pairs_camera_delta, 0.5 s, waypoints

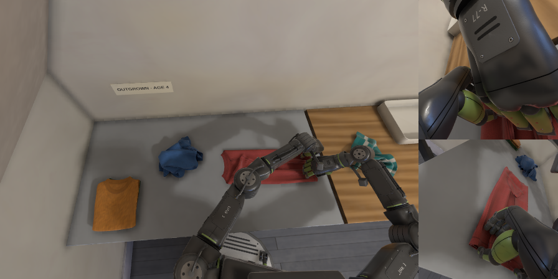R 480 164 923, 2 47 88, -100 4 0, 36, tips 15 21 124, 21 73 125, 4 72 126, -12 73 122, -28 74 110. L 477 75 972, -1 42 91, -94 30 -15, 36, tips 15 -21 124, 21 -72 126, 4 -73 125, -13 -73 121, -28 -75 109. Base. Camera 920, 0 -46 -89

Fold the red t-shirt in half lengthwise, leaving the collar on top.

R: position x=+0 y=+3 z=+6 grip=+1 thumb thumb_x=+0 thumb_y=+0 thumb_z=+0 index index_x=+0 index_y=+0 index_z=+0 middle middle_x=+0 middle_y=+0 middle_z=+0 ring ring_x=+0 ring_y=+0 ring_z=+0 little little_x=+0 little_y=+0 little_z=+0 | L: position x=+0 y=+3 z=+6 grip=+1 thumb thumb_x=+0 thumb_y=+0 thumb_z=+0 index index_x=+0 index_y=+0 index_z=+0 middle middle_x=+0 middle_y=+0 middle_z=+0 ring ring_x=+0 ring_y=+0 ring_z=+0 little little_x=+0 little_y=+0 little_z=+0
